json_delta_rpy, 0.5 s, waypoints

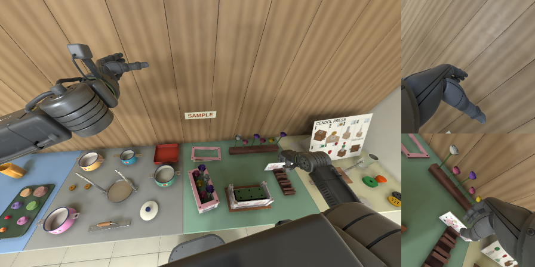R 354 -503 155, -5 -15 -99, 99 -16 -3, 16, tips 12 26 104, 20 54 105, 5 54 105, -8 34 55, -18 33 50. L 539 62 621, 67 -74 -4, -74 -67 1, 81, tips 13 10 103, 18 -89 104, 3 -90 105, -11 -90 102, -24 -88 86. Base. Camera 129 -21 756, 65 -16 -74, -25 -97 0

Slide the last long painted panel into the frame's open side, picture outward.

{"right": {"position": {"x": 31.0, "y": -60.3, "z": -40.7}, "rotation": {"roll": -10.4, "pitch": 2.2, "yaw": 0.3}, "thumb": {"thumb_x": 0.0, "thumb_y": -0.2, "thumb_z": 0.0}, "index": {"index_x": 0.0, "index_y": 0.1, "index_z": 0.0}, "middle": {"middle_x": 0.0, "middle_y": -0.2, "middle_z": -0.7}, "little": {"little_x": 0.3, "little_y": -0.4, "little_z": -0.4}}, "left": {"position": {"x": 0.2, "y": -0.3, "z": -0.1}, "rotation": {"roll": -0.1, "pitch": -0.1, "yaw": 0.0}}, "base": {"forward": 0.0, "left": -0.1, "turn_left": 0.0}}
